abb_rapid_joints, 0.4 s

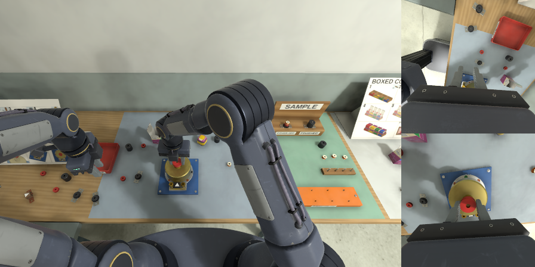R joints -43 62 -9 86 -11 45 48, 434 96 911, 0 0 -100, -4 -100 0, 37. L joints -1 4 -17 120 -23 52 97, 334 329 1038, 0 0 -100, 99 17 0, 24. Torso joints 584. Base. Head 0 52. Camera 47 2 1591, 61 0 -79, 0 -100 0
T_ROB_R: MoveAbsJ [-43.0,62.0,-9.3,85.9,-10.8,45.3,48.5], vmax, fine, tool0;
T_ROB_R: g_MoveTo 36.8;
T_ROB_L: MoveAbsJ [-0.6,4.2,-16.8,120.1,-22.9,52.2,97.2], vmax, fine, tool0;
T_ROB_L: g_MoveTo 24.3;
Set_torso [584.4];
Set_base [0.0,0.0,0.0];
Set_head [0.1,52.0];

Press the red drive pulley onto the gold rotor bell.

T_ROB_R: MoveAbsJ [-42.6,63.2,-9.3,85.6,-10.8,44.5,48.4], vmax, fine, tool0;
T_ROB_R: g_MoveTo 28.1;
T_ROB_L: MoveAbsJ [-0.6,4.3,-16.8,119.9,-22.8,52.4,97.1], vmax, fine, tool0;
T_ROB_L: g_MoveTo 24.6;
Set_torso [583.5];
Set_base [0.0,-0.1,0.0];
